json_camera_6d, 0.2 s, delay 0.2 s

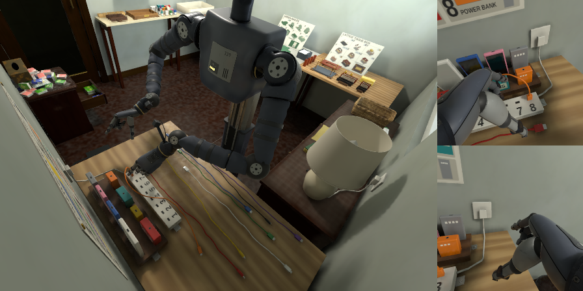R -462 -53 964, -28 96 9, -88 -21 -44, 66, tips 16 -10 124, 15 99 126, 6 44 74, -10 41 66, -21 39 60. L -325 88 878, -48 39 79, 64 -46 62, 72, tips 15 12 123, 15 -106 124, 6 -43 74, -10 -40 66, -21 -39 59. Base. Camera 856, 12 -68 -72
{"right": {"position": [-0.462, -0.053, 0.964], "rotation": [0.397, 0.200, -0.896, -0.875, -0.211, -0.435], "gripper": 0.066, "thumb": [0.016, -0.010, 0.124], "index": [0.015, 0.099, 0.126], "middle": [0.006, 0.044, 0.074], "ring": [-0.010, 0.041, 0.066], "little": [-0.021, 0.039, 0.060]}, "left": {"position": [-0.325, 0.088, 0.878], "rotation": [-0.602, -0.798, 0.024, 0.636, -0.462, 0.618], "gripper": 0.072, "thumb": [0.015, 0.012, 0.123], "index": [0.015, -0.106, 0.124], "middle": [0.006, -0.043, 0.074], "ring": [-0.010, -0.040, 0.066], "little": [-0.021, -0.039, 0.059]}, "base": [0.000, 0.000, 0.000]}

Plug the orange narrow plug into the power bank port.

{"right": {"position": [-0.457, -0.053, 0.961], "rotation": [0.384, 0.191, -0.903, -0.887, -0.195, -0.418], "gripper": 0.056, "thumb": [0.015, 0.003, 0.125], "index": [0.015, 0.093, 0.126], "middle": [0.006, 0.044, 0.074], "ring": [-0.010, 0.041, 0.065], "little": [-0.021, 0.039, 0.060]}, "left": {"position": [-0.318, 0.093, 0.872], "rotation": [-0.602, -0.798, 0.038, 0.643, -0.456, 0.616], "gripper": 0.060, "thumb": [0.015, 0.003, 0.125], "index": [0.015, -0.097, 0.126], "middle": [0.006, -0.043, 0.074], "ring": [-0.010, -0.040, 0.066], "little": [-0.021, -0.039, 0.059]}, "base": [0.000, 0.000, 0.000]}
